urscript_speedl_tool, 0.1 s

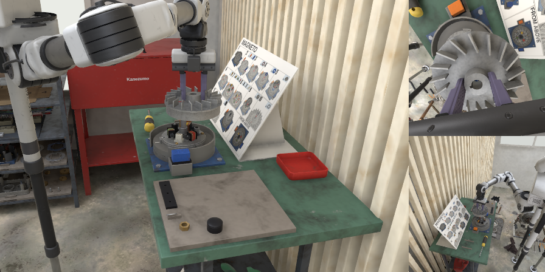R -23 345 985, 0 100 -1, 100 0 5, 40. Base. Camera 519, 1 43 90, 100 -2 0

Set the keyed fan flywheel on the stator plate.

speedl(in_tool([0.059, -0.068, 0.041, 0.00, 0.00, 0.00]), a=5)
rq_move(254)
set_base([0.000, 0.000, 0.00])
